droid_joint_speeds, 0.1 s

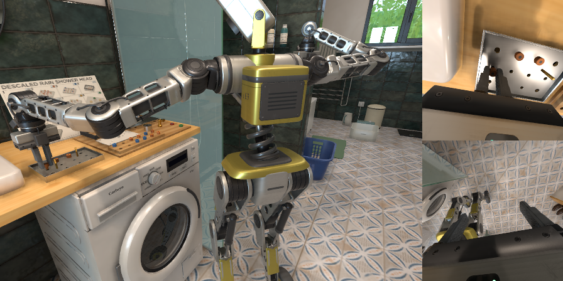R joints 149 88 -110 134 -60 116 -128, 241 -329 1130, 0 0 -100, 0 -100 0, 110. L joints -50 59 75 65 63 -100 -15, 94 733 922, 0 0 -100, 65 -76 0, 14. Torso joints 430. Base. Camera -689 356 1257, 90 -23 -37, -25 -97 -2

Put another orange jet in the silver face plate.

[0.00, -0.01, 0.00, 0.00, 0.01, 0.00, 0.01, 0.00, 0.05, -0.02, -0.12, -0.06, 0.00, 0.10, -0.02, 1.00, 0.000, 0.000, 0.000, 0.00]
